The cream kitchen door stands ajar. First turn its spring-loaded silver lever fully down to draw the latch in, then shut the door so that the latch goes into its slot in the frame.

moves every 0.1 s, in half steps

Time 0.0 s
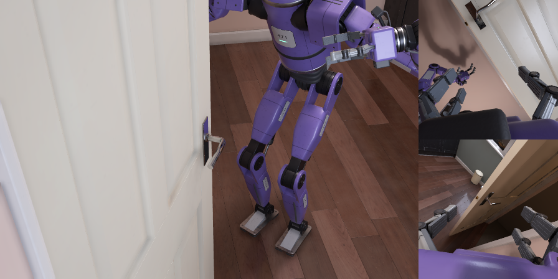C537 R464674618532541414422460452128e444722713 L575662551402521502490462408128e677707595

L500500500500500500487
L489508496496502499500
L474518486489504496474
L454530475480508491500
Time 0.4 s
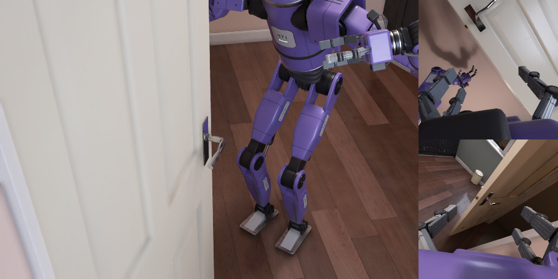C537 R464674618531541414422460452128e444722713 L571664549403524503487457411128e676706593

L434542465470512488461
L421554459463516485500
L410562455457518482464
L408564453453520481500
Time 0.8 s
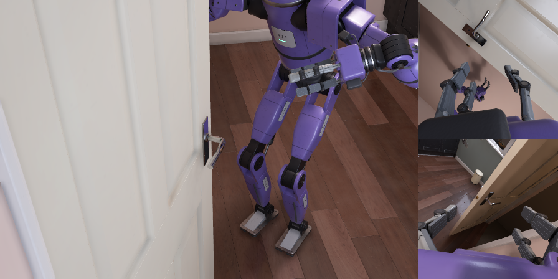C537 R464674618531541414422460452128e444722713 L553676540407537507469436429076e669699582

L408566455450520479485
L413564458450518479500
L417562462450518479482
L424558465448520479500
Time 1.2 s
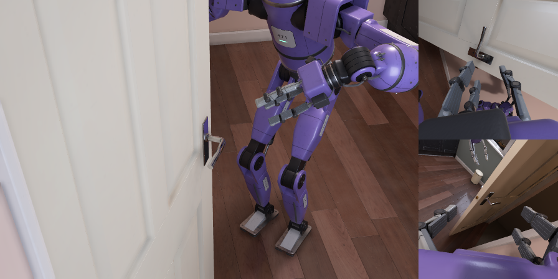C537 R464674618531541414422460452128e444722713 L535690531415553505449423462051e659685569

L431556468448520479500
L435554471449520481500
L438554475451520481500
L445548482455518482500
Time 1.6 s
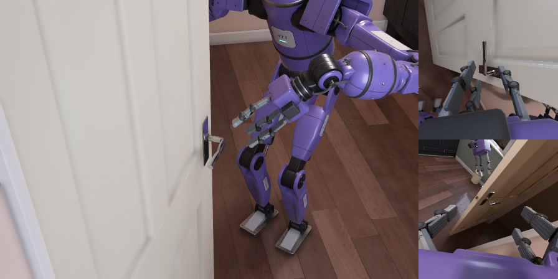C537 R464674618531541415422460452128e444722713 L521702525424565496435424501050e645683559

L456540488459516484500
L469530493468512487500
L477518495478508491500
L488510498487504496500
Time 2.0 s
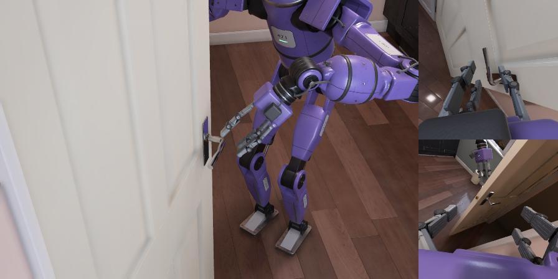C537 R464674618531541414422460452128e444722713 L515708524429570488429432521050e636686555

hold
hold
L500500500
L491510497
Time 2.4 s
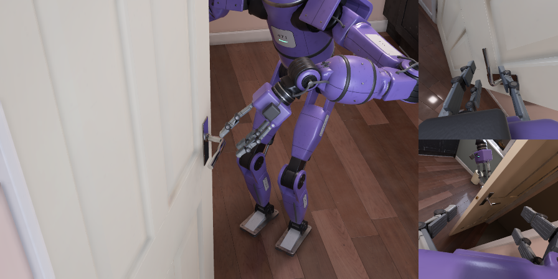C537 R464674618532541414422460452128e444722713 L514708524430570487429433523050e636686555

L483520494
L473530494
L469534493
L469534493
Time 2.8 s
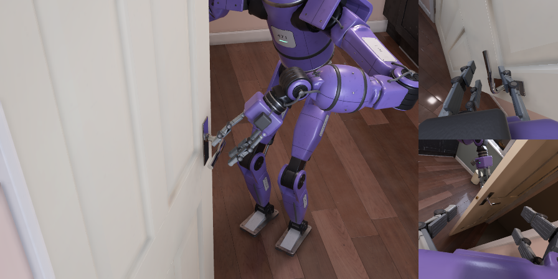C537 R464674618531541414422460452128e444722713 L508715522430570487429433523050e631691554

L475526494500500500484
L481520497
L486514498
L492508499
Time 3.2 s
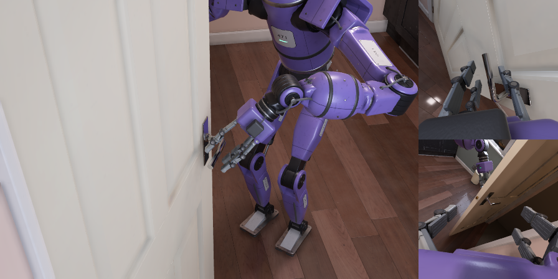C537 R464674618531541414422460452128e444722713 L504719521430570487429433523050e626695553

hold
hold
L500500500500500500466
hold
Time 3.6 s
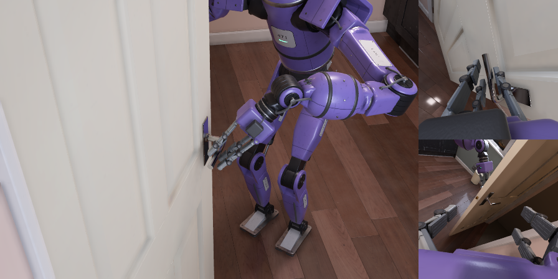C537 R464674618532541414422460452128e444722713 L504719521430570487429433523019e626695553

hold
hold
L500504500500500500500
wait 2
L500510500510500497500
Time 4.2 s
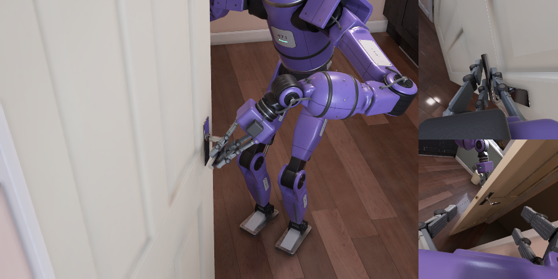C537 R464674618532541414422460452128e444722713 L504719521430570487429433522016e626695553

L500516500521500493500
L500522502529500490500
L501526504533500489500
L501528506537500488500
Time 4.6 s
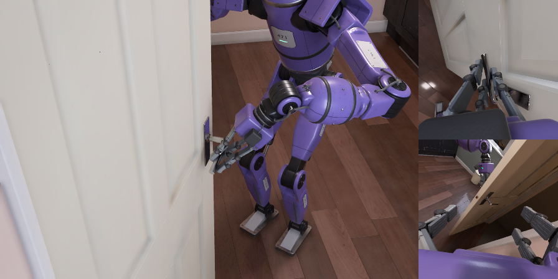C537 R464674618532541414422460452128e444722713 L504722521435576502425435509016e620696551

L499528508537500488500
L499528510537500488500
L502528512537500488500
L502526512537500488500
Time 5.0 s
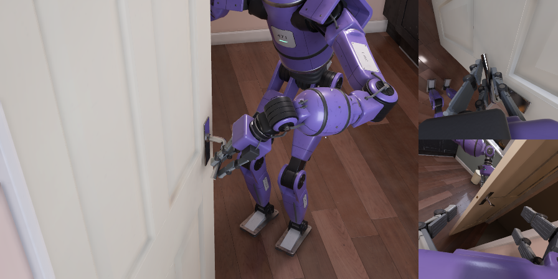C537 R464674618531541414422460452128e444722713 L505727522441577521420441493016e611698550

L502526514535500489500
L502524514531500489500
L500522514527500490500
L490518518519498491500
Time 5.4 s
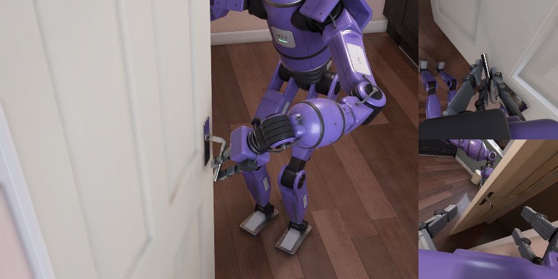C537 R464674618531541414422460452128e444722713 L505730524445574540416449480016e604700550

L479516521511494490500
L456516529507490491500
L436516534505488493500
L419516538505484493500
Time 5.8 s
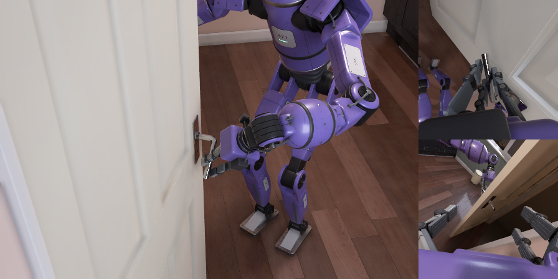C537 R464674618531541414422460452128e444722713 L498730527444572541417450474017e599701550

L407516538505482493500e444504502
L402516537507482493500
L402516533507482493500
L401516529505482495500
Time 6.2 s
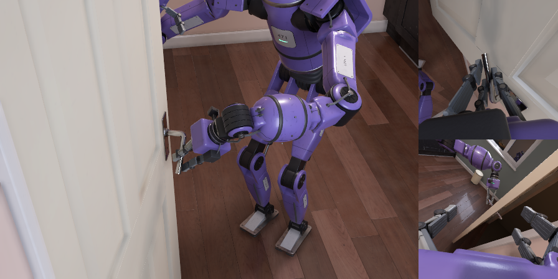C537 R464674618531541414422460452128e444722713 L475730534439572533421451463017e587702551

L399516525505482495500
L398516521505482495500
L399516517505482495500
L409516514507482495500
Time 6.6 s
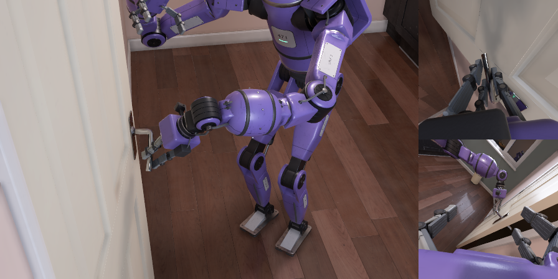C537 R464674618531541414422460452128e444722713 L453730537435572525427450453017e569700555

L421516510507484495500
L438516507505486495500
L453516507505490495500
L467516507505492495500
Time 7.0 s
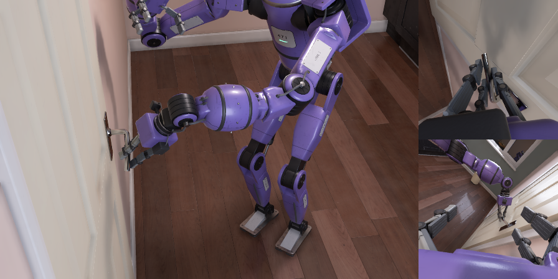C537 R464674618531541414422460452128e444722713 L440730537434572520431451447017e556697560

L475516506505492495500
L483516507
L487516506
L489516506507496495500
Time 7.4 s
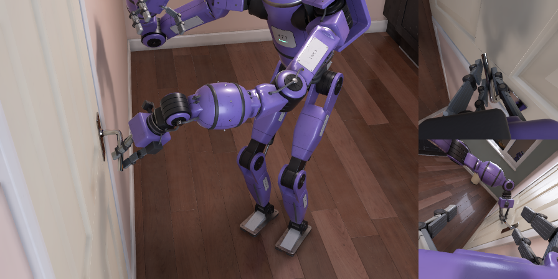C537 R464674618531541414422460452128e444722713 L434730537433572517433450445017e552696562

L489516506
L493516505505496495500
hold
L501516506
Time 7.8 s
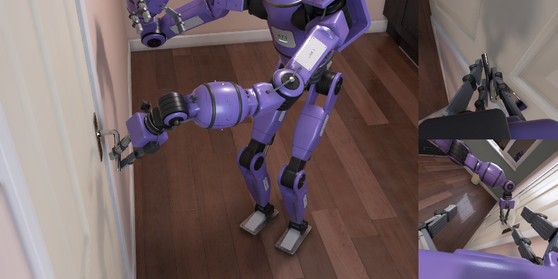C537 R464674618532541414422460452128e444722713 L433730537433572517433450444017e550696563

hold
L501514506505498493500
L498508500493496493500e497486496
L495502497480496491500
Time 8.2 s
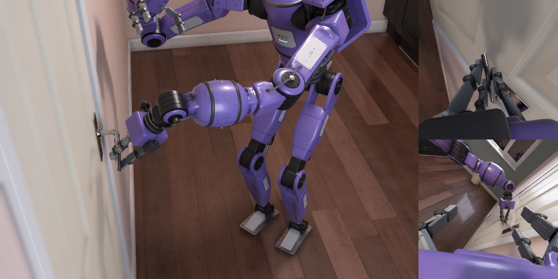C537 R464674618532541414422460452128e444722713 L433730537434574513433449447016e551695562

L497494490470496490500
L500486488465498493500
L500484488463498493500
L501482490463498493500
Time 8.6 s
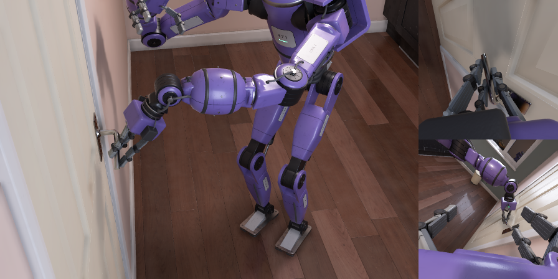C537 R464674618532541414422460452128e444722713 L433726535438578491430440462016e552690560

L499482490463498495500
L499480492463500495500
L499480494465500495500
L499482496469500495500
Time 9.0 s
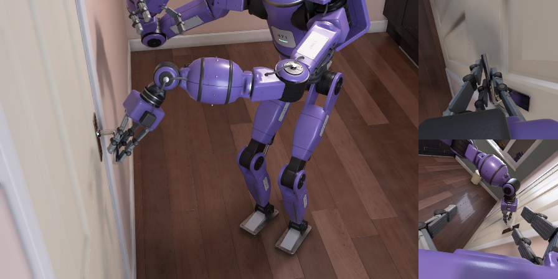C537 R464674618532541414422460452128e444722713 L433722534441574469428434480015e553686559

L499486496477500495500
L500490498481500497500
L502492498488500498500
L506496499494500499500
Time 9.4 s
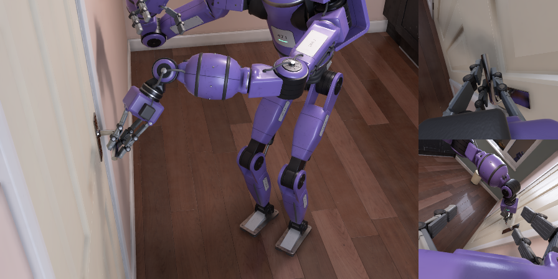C537 R464674618532541414422460452128e444722713 L433720534442571460426433488015e553684559

L510498499498502500500
L512500498
hold
hold
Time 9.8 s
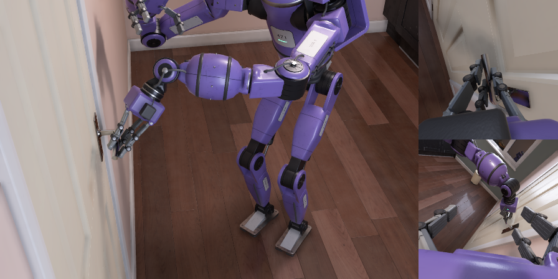C537 R464674618532541414422460452128e444722713 L434719534442571460426433490016e554684558

hold
L508500499500498500529
L504500499
L502500498
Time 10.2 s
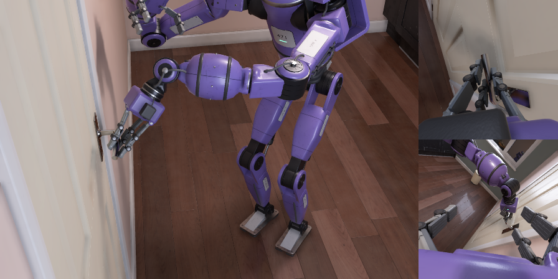C537 R464674618532541414422460452128e444722713 L434719534442570460426433490015e554684558

L500500498
L498500500500498500500
L499498504
L505494505
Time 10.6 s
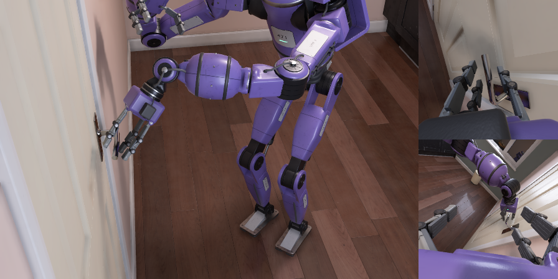C537 R464674618532541414422460452128e444722713 L434719534442571459426433489045e553684559

L509488507500500500510e509490495
L514484510498500500500e513486492
L522476513496500501513
L546462523498500498500
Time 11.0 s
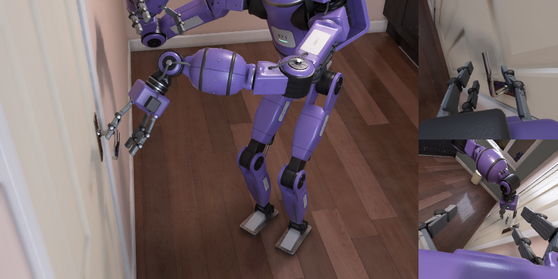C537 R464674618532541414422460452128e444722713 L437716536442570458427433490062e557682557

L568448534500500498540
L584448536500500500540e568474470
L588460531502500500540e571476473
L574476521502500498539e560484481
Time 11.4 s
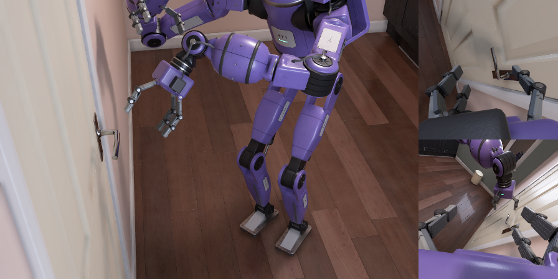C537 R464674618532541414422460452128e444722713 L456704544442569457427433490116e570677551

L555486514e545490487
L529498508
hold
L500500500
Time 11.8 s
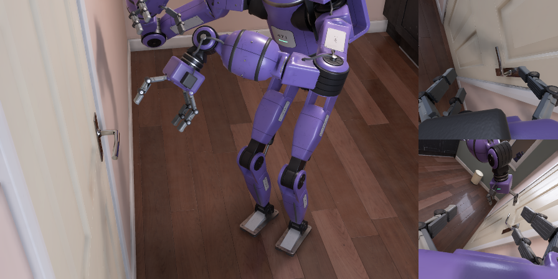C537 R464674618532541414422460452128e444722713 L461703545442570458426433490128e577676549

hold
hold
hold
hold
